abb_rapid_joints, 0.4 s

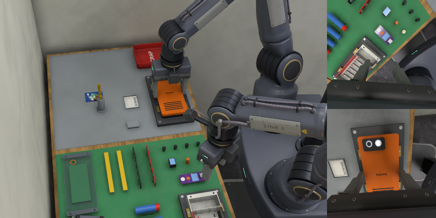R joints -24 19 -13 111 -19 55 104, 400 -169 39, 0 0 -100, -99 -16 0, 81. L joints -27 -2 -6 119 -20 72 -14, 311 178 121, 0 0 -100, -68 -73 0, 54. Torso joints 397. Base. Camera 512 827 1069, -7 -67 -74, -100 5 4
T_ROB_R: MoveAbsJ [-23.6,19.4,-12.8,111.5,-19.0,55.1,104.0], vmax, fine, tool0;
T_ROB_R: g_MoveTo 80.9;
T_ROB_L: MoveAbsJ [-27.2,-1.7,-6.0,118.6,-19.8,71.8,-13.9], vmax, fine, tool0;
T_ROB_L: g_MoveTo 53.5;
Set_torso [397.4];
Set_base [0.0,0.0,0.0];

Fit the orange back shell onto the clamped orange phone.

T_ROB_R: MoveAbsJ [-23.2,20.4,-13.0,112.1,-19.1,53.5,104.0], vmax, fine, tool0;
T_ROB_R: g_MoveTo 71.1;
T_ROB_L: MoveAbsJ [-27.2,-1.6,-6.0,118.5,-19.8,71.8,-13.9], vmax, fine, tool0;
